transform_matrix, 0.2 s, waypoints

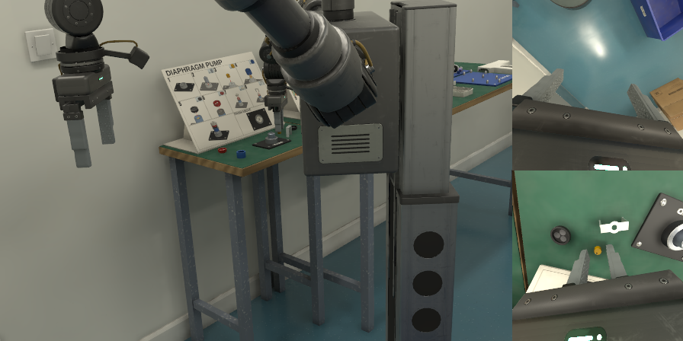R 211 -790 24, 0 0 -100, 19 98 0, 30. L 454 357 315, 0 0 -100, 0 100 0, 110. Base. Camera 133 1213 563, 8 -94 -33, -100 -6 -7
right matrix: -0.981 0.193 -0.003 0.211 0.192 0.981 0.004 -0.790 0.004 0.004 -1.000 0.024; gripper: 0.030
left matrix: -1.000 0.000 0.000 0.454 0.000 1.000 0.000 0.357 0.000 0.000 -1.000 0.315; gripper: 0.110
base: 0.000 0.000 0.000

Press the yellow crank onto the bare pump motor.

right matrix: -0.981 0.193 -0.002 0.211 0.193 0.981 0.001 -0.789 0.002 0.000 -1.000 0.015
left matrix: -1.000 0.000 0.000 0.454 0.000 1.000 0.000 0.358 0.000 0.000 -1.000 0.315
